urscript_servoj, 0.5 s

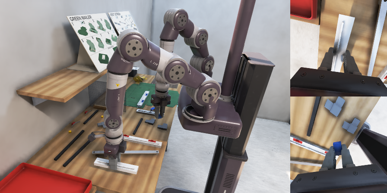R joints -44 28 19 132 -27 1 -55, 248 -7 123, 2 1 -100, -81 -59 -2, 20. L joints 27 57 -8 125 0 8 154, 364 342 69, -1 -1 -100, 2 -100 1, 31. Torso joints 828. Base. Camera 117 904 681, 21 -87 -44, -97 -25 4
servoj([-0.7722, 0.4816, 0.3268, 2.3025, -0.4769, 0.0106, -0.9520]) # right
rq_move(201) # right
servoj([0.4648, 0.9884, -0.1436, 2.1738, 0.0009, 0.1360, 2.6958]) # left
rq_move(171) # left
set_torso([0.828])
set_base([0.000, 0.000, 0.0000])

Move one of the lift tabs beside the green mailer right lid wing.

servoj([-0.3042, 0.1129, 0.7168, 2.3383, -0.6054, -0.0486, -1.2911]) # right
rq_move(255) # right
servoj([0.4820, 1.1301, -0.1408, 1.9988, 0.0119, 0.1579, 2.6479]) # left
rq_move(255) # left
set_base([0.000, 0.000, 0.0001])
